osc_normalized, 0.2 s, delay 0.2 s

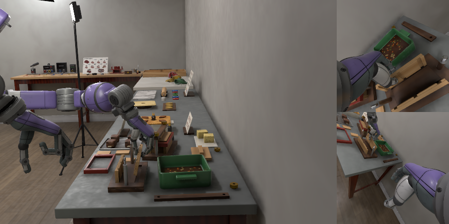R 467 -285 219, 0 0 -100, 85 52 0, 66, tips 15 6 125, 24 87 125, 6 87 125, -10 41 66. L 645 161 92, -21 9 -97, -98 3 22, 7, tips 15 -35 124, 24 -58 125, 6 -57 126, -10 -43 56. Base. Camera 764 -1039 490, -1 98 -20, 100 0 -3

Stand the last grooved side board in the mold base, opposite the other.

[0.000, 0.000, 0.000, 0.000, 0.000, 0.000, -0.37, 0.000, 0.000, 0.000, 0.000, 0.000, 0.000, 0.000, 0.000, 0.000, 0.000, 0.000, 0.000, -0.006, -0.006, -0.028, 0.015, 0.001, -0.001, 1.00, 0.000, 0.000, 0.000, 0.000, 0.000, 0.000, 0.000, 0.000, 0.000, 0.000, 0.000, 0.000, 0.000, 0.000, 0.000]
